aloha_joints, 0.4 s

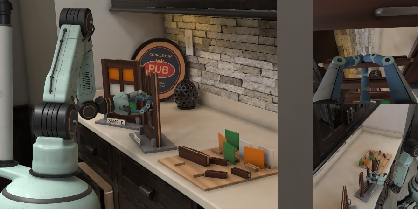R joints -30 26 137 -119 88 21, 477 40 177, 86 -51 0, 27 46 -85, 12, tips 0 -13 143, 8 -2 140, -20 8 146. Torso joints 282. Base. Camera -1045 -1320 615, 74 64 -22, 65 -76 -5
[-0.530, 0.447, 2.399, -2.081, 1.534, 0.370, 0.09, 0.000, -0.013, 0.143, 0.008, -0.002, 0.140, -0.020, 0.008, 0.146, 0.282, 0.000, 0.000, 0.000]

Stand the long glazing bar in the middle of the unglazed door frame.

[-0.526, 0.464, 2.396, -2.084, 1.533, 0.377, 0.00, -0.001, -0.004, 0.138, -0.003, 0.006, 0.137, 0.008, -0.003, 0.130, 0.282, 0.000, 0.000, 0.000]
